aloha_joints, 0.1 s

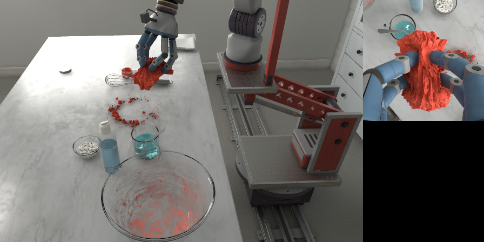R joints -52 16 99 -1 38 91, 667 492 221, 28 35 -89, 78 -62 0, 12, tips 19 -12 145, 18 16 145, -18 28 146, -18 -25 146. Torso joints 412. Base. Camera 619 1313 645, -3 -79 -61, -100 4 0
[-0.908, 0.278, 1.729, -0.010, 0.670, 1.585, 0.10, 0.019, -0.012, 0.145, 0.018, 0.016, 0.145, -0.018, 0.028, 0.146, -0.018, -0.025, 0.146, 0.412, 0.000, 0.000, 0.000]

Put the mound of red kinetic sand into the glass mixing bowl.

[-0.935, 0.277, 1.692, -0.008, 0.708, 1.584, 0.00, 0.019, -0.003, 0.141, 0.018, 0.002, 0.140, -0.018, 0.014, 0.142, -0.018, -0.011, 0.142, 0.412, 0.000, 0.000, 0.000]
